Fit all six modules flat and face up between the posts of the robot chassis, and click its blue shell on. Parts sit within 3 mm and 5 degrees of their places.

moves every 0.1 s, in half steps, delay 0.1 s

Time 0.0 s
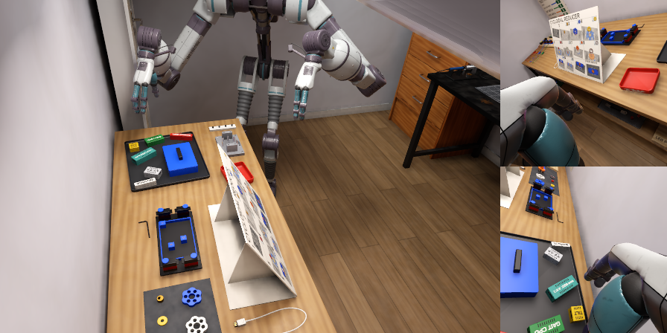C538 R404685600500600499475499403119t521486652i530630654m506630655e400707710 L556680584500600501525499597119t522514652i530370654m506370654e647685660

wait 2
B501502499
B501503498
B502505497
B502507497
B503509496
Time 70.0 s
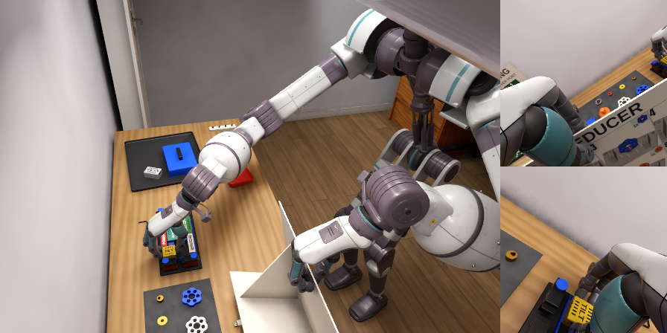C538 R445722438500600500403500477034t522531653i534585655m509585654e518676552 L535662369500600500598500521000t522453653i530434655m506433654e663656381

hold
hold
R500502500t501508499i499495499m499496499
Rt500503500i500498500m500499500
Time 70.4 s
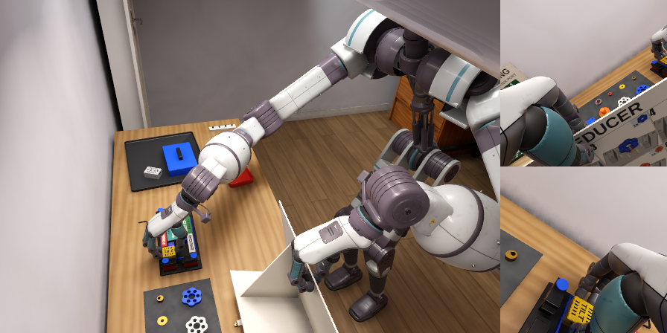C538 R445723438500600500403500477034t522531653i534585655m509585654e518676552 L535662369500600500598500521000t522453653i530434655m506433654e663656381

Rt500499500i500501500m500501500
R500498500
Rt500499500i500501500m500501500
Ri500501500m500501500
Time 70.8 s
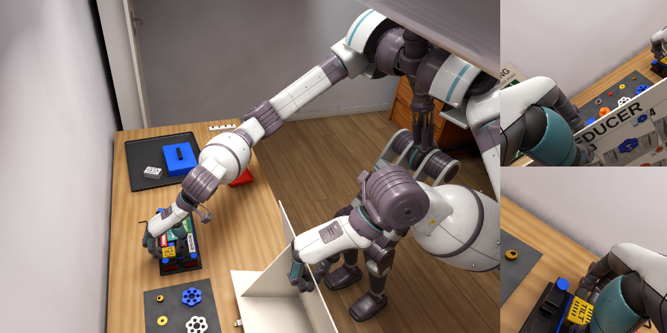C538 R445723438500600500403500477037t522529653i534586655m509587654e518677551 L535662369500600500598500521000t522453653i530434655m506433654e663656381

Rt500497500i500503500m500503500
Rt500496500i500504500m500504500
Rt500497500i500505500
Rm500502500
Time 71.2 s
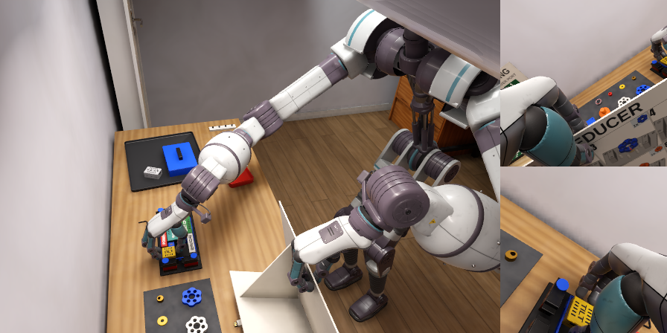C538 R445723438500600500403500477043t522526653i534589655m509590654e518676551 L535662369500600500598500521000t522453653i530434655m506433654e663656381

Rt500499500
hold
Ri499500500
hold
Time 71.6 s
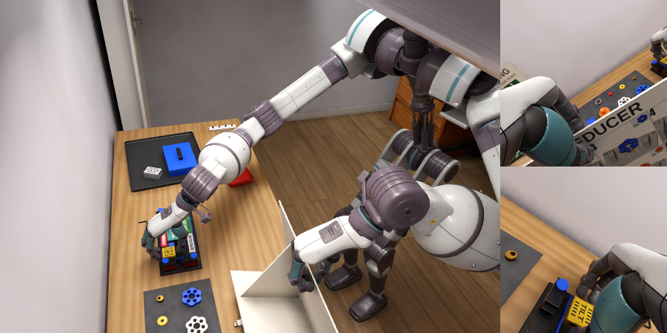C538 R445723438500600500403500477046t522525653i534592655m509591654e518676551 L535662369500600500598500521000t522453653i530434655m506433654e663656381

hold
R499476504t500497500i500502500m500503500
R497452512500496500500t500493500i500506500m500507500
R487436540500486500500e472482552
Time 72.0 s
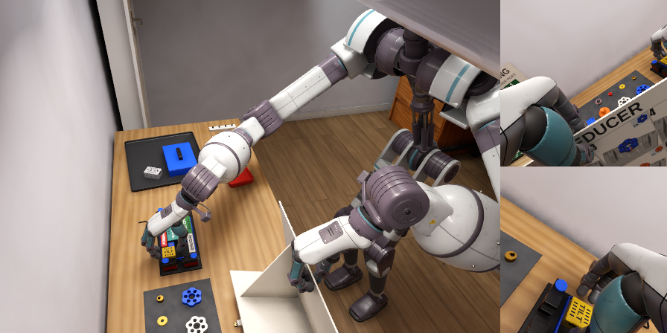C538 R445721438500600500403500477049t522524653i533593655m509593654e518676552 L535662369500600500598500521000t522453653i530434655m506433654e663656381

R479446573500476500500e467486586
R467460601500470500500e468492612
R465474609499466498500e477496618
R465488615499464496500e483496620
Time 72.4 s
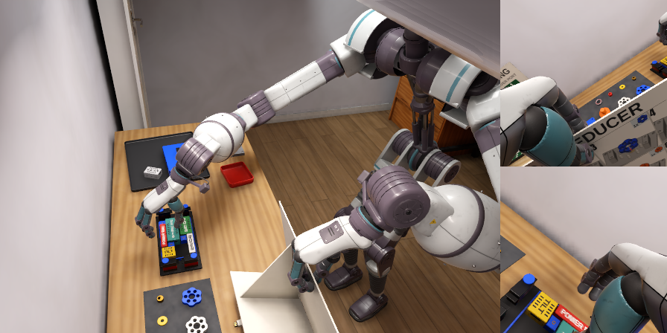C538 R440710453499600500408499461059t521518653i533598655m509598654e512674566 L535662369500600500598500521000t522453653i530434655m506433654e663656381

R465494615499464498500e488492617
R464496614499464498500e493488612
R464500614499464498500e497486605
R464500614499464498500e499484597
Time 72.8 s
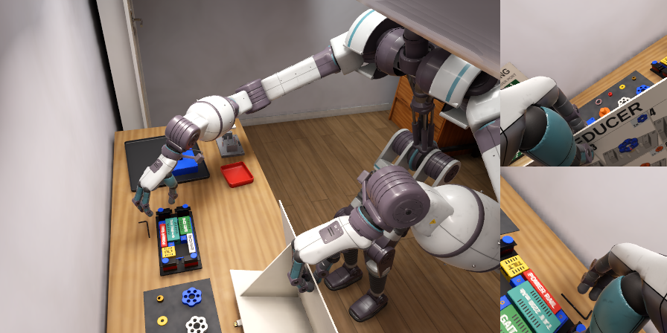C538 R433709475500600500421500439060t521518653i533598655m509598654e510672590 L535662369500600501598500521000t522453653i530434655m506433654e663656381

R463498616498464499500e501480591
R465500615501464498500
R463500616501464498500
R464502614499464498500
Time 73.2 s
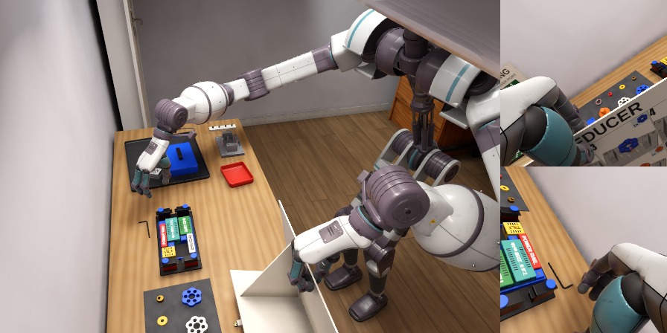C538 R427709495499600500436500423060t521518653i533598655m509598654e510668608 L535662369500600500598500521000t522453653i530434655m506433654e663656381

R463502616499464498500
R464506614499464498500
R464512613500464500500
R466524605500468500500
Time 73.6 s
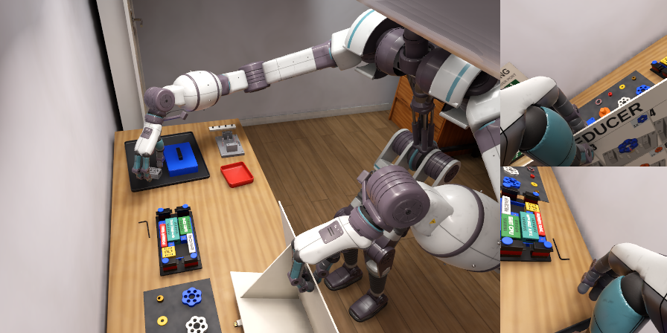C538 R419710521500600500460500408060t521518653i533598655m509598654e511665619 L535662369500600500598500521000t522453653i530434655m506433654e663656381

R471532594501472498500
R481542563501480498500
R489544532e499502496
R497530510502496501500 Lt501490497m500504498
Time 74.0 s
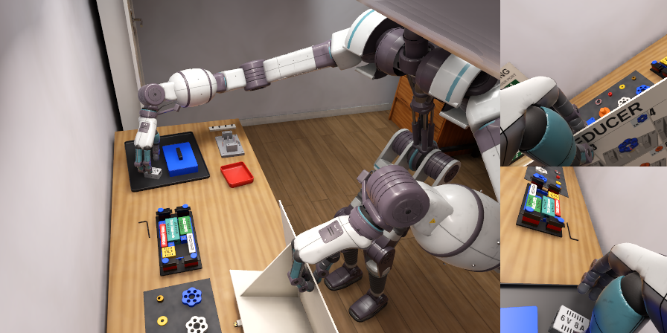C538 R413717537500600499477499403060t521518653i533598655m509598654e512664622 L535662369500600500598500521000t522453653i530434655m506433654e663656381

hold
R500498500500500500500
hold
hold
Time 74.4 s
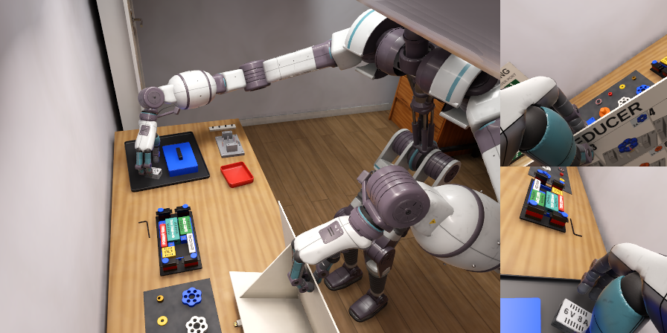C538 R413720538500600500478500403060t521518653i533598655m509598654e512665622 L535662369500600500598500521000t522453653i530434655m506434654e663656381

R500512500t500506500i500496500m500497500
R500524500t500509500i500493500m500493500
R502530501t500512500i500490500m500490500
R499524502t500511500i500489500m500489500
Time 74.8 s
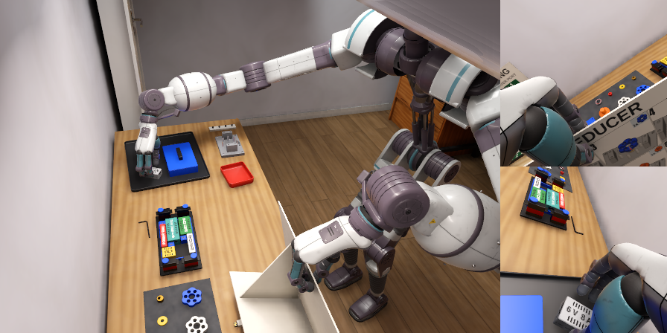C538 R413723537500600500478500403049t522524653i533593655m509594654e512665621 L535662369500600500598500521000t522453653i530434655m506434654e663656381

R499512502t500509500i500494500m500490500
Rt500502500i500494500m500495500
Ri500498499m500500499
R500502500t500506498i500496499m499498498
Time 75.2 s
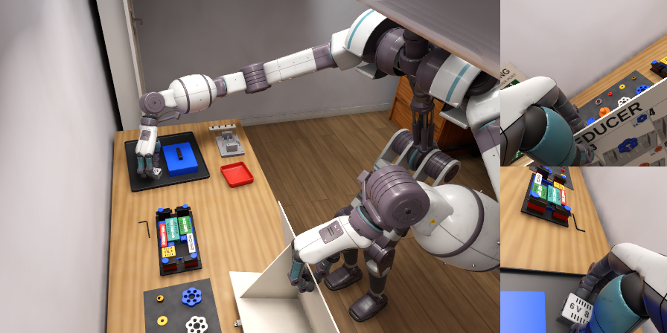C538 R413725538500600500478500403035t522530654i534586655m509586655e512667620 L535662369500600500598500521000t522453653i530434655m506434654e663656381

Rt501511497i499496498m499497498
hold
Rt501511498i499494499m500495499
R500484500
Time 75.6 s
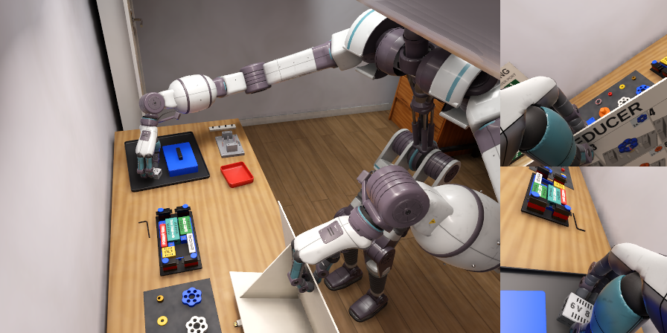C538 R413725538500600500478500403034t522531653i533586654m509586654e512667620 L535662369500600500598500521000t522453653i530434655m506434654e663656381

R500458500i500493499
R506436485500506500500
R519428460500514500500
R533440428500522500500
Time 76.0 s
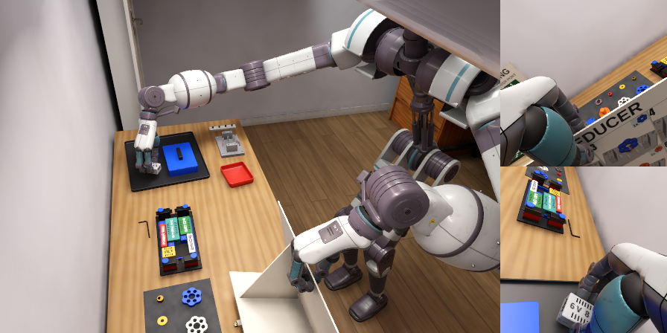C538 R414717536500600500475500403034t521531653i534585655m509586654e512665622 L535662369500600500598500521000t522453653i530434655m506434654e663656381

R541460407500530500500
R544480396500534500500e497506487
R546492390500536500500
R546494390500536500500
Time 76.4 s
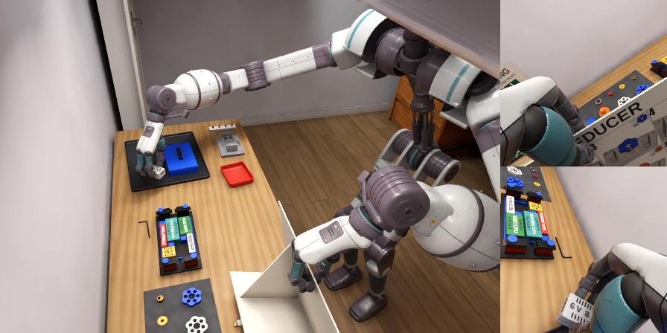C538 R421709520500600501458501409034t521531653i534585655m509586654e512665622 L535662369500600500598500521000t522453653i530434655m506434654e663656381

R549498391500536500500
R549498393500536500500
R547500392499536502500
R547500392499536502500
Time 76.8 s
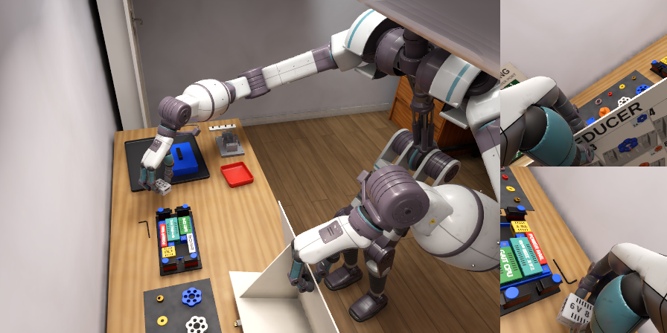C538 R431708496501600500434501425034t521531653i534585655m509586654e511668612 L535662369500600500598500521000t522453653i530434655m506434654e663656381

R547502392499536502500e497522417
R545500392500536500500e497518408
R546500390502536501500e500516399
R548502391502536501500e506516390
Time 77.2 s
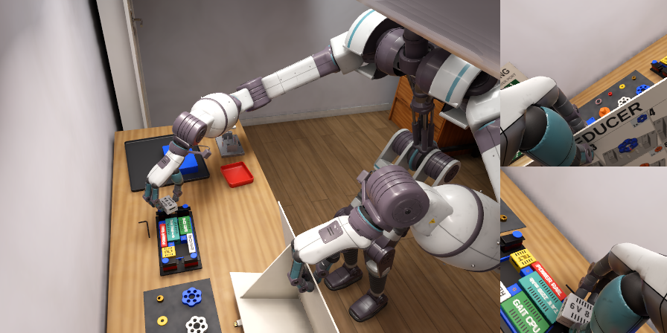C538 R440709477501600500419500441034t521531653i534585655m509586654e511673596 L535662369500600500598500521000t522453653i530434655m506434654e663656381

R548506391501538502500e512514385
R546510396501536502500e518512385
R545516400502534501500e522510386
R536524420502526501500e523508407
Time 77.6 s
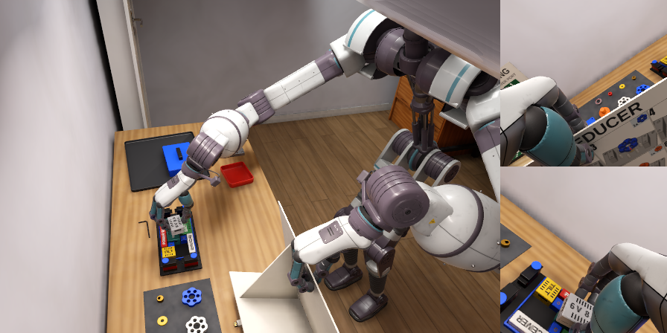C538 R450710453500600499406500467034t521531653i534585655m509586654e513676573 L535662369500600500598500521000t522453653i530434655m506434654e663656381

R524534446502518501500e519508437
R511530476
R504518493500504500500
hold
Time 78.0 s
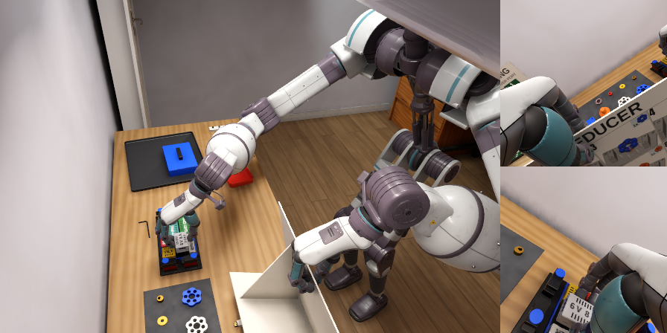C538 R454715443501600500403501477034t521531653i534585655m509586654e516677559 L535662369500600500598500521000t522453653i530434655m506434654e663656381

hold
hold
R502502499
R500506500499500502500
